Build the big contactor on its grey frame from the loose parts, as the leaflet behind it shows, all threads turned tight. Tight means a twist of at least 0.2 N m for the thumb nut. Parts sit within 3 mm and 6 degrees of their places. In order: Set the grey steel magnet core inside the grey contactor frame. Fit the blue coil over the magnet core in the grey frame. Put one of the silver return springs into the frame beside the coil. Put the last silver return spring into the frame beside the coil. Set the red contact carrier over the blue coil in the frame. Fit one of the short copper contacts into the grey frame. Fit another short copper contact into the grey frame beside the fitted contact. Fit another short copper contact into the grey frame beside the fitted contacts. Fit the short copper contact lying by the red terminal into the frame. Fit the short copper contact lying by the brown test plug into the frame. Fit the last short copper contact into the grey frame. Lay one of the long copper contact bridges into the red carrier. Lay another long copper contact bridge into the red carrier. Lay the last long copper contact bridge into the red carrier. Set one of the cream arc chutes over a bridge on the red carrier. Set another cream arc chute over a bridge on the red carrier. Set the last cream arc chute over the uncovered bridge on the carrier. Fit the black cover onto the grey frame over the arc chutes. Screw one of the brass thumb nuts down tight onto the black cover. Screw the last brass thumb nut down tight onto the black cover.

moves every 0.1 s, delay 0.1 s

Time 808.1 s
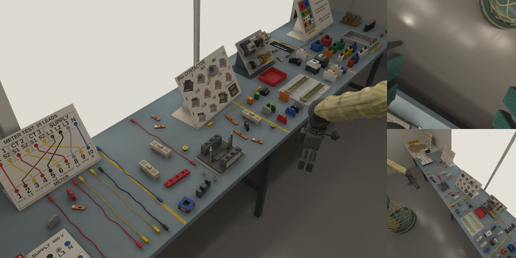C543 R603756485500600500461500408112e628622396

hold
R495500500
R489500501
R479500503
R468500505e493503511
R458500507e491504515
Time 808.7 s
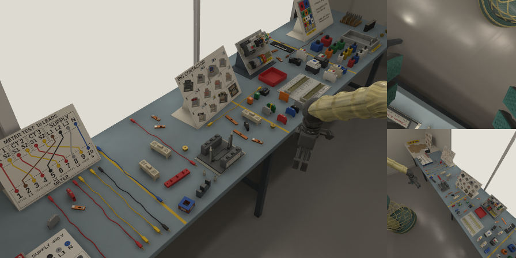C543 R594756486500600500461500408112e625624398

R451499509
R448500508
R450500507
R456500506e477514506
R463499506e483511508
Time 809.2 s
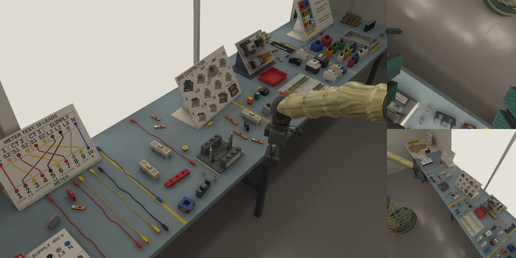C543 R568756490501600500461500408112e613630403

R469500505e494504516
R474500505e499502517
R481500504
R487499501
R492499500
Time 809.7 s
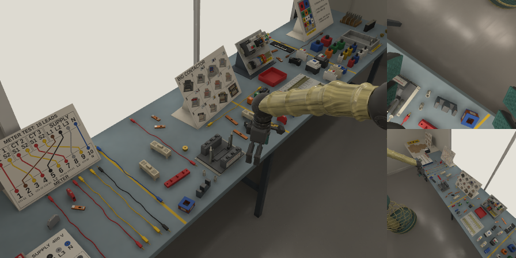C543 R555756492500600500461500408112e610633408

hold
hold
hold
R500499499
B504500501
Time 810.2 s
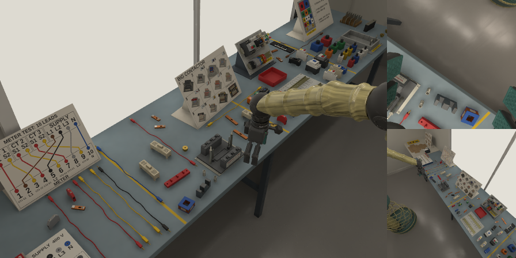C543 R554756492500600500461500408112e610633409

B513500502
B526500504
B538500507
B548500509
B555501510
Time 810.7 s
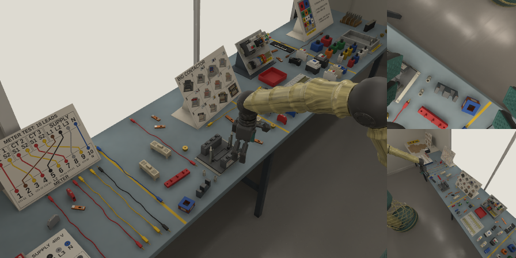C543 R537756496500600500463500407112e594633413

B560501510
B561500509
B558500509
B552500510
B543500508
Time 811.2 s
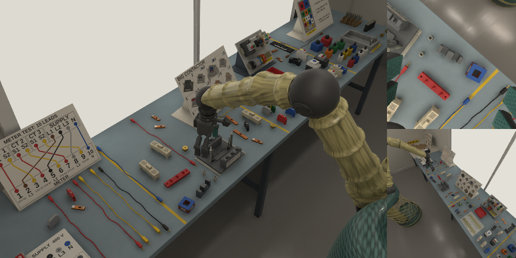C543 R502756503500600500466500406112e562633422

B533500506
B520500504
B509500500
B509500489
B517500474
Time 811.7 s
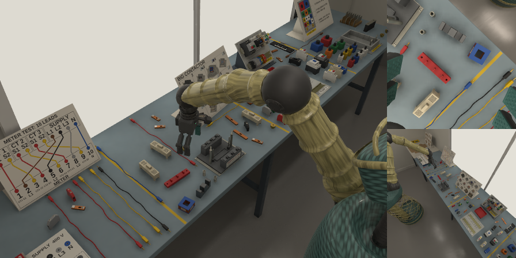C543 R493756506500600500466500406112e552633426

R499502502 B528499458
B537498446
R501501503 B543498437
B547497433
B548497432
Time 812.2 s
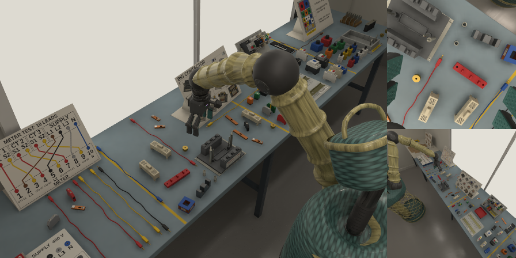C543 R506756540500600500447500415112e548633449

B545497436
B540498443
B533498455
R500498498 B523499468
R499499498 B511499485
